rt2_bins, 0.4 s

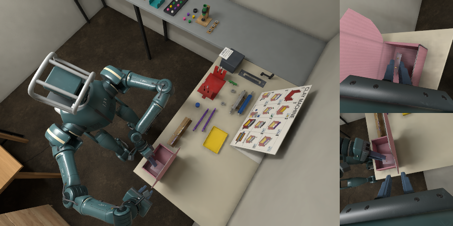R 571 -156 1052, -1 44 -90, 100 0 -1, 26. L 502 -46 909, 69 -28 -66, -69 2 -73, 13. Base. Camera 664 -12 1949, -24 24 -94, 81 58 -6

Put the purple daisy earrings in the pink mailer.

0 128 128 128 128 128 128 194 114 134 155 128 128 128 225 128 128 128
